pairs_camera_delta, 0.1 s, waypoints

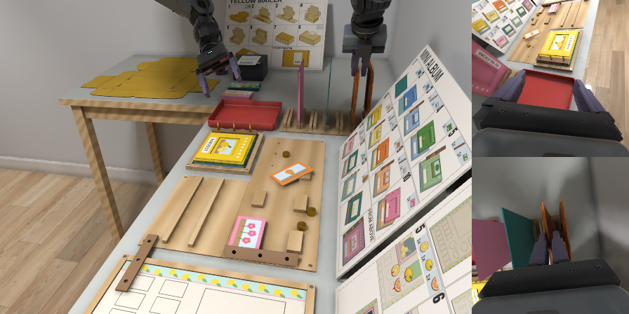R 320 -228 930, 16 56 82, 97 8 -24, 13. L -40 -211 1045, 26 88 -41, -89 38 25, 94. Base. Camera 463, -5 -86 -52

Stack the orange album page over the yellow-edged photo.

R: position x=+0 y=+0 z=+1 rotation rx=-0.1 ry=+0.2 rz=-0.1 grip=-13 | L: position x=+0 y=+0 z=+0 rotation rx=+0.7 ry=+0.3 rz=-0.3 | base forward=+0 left=+0 turn_left=+0.0
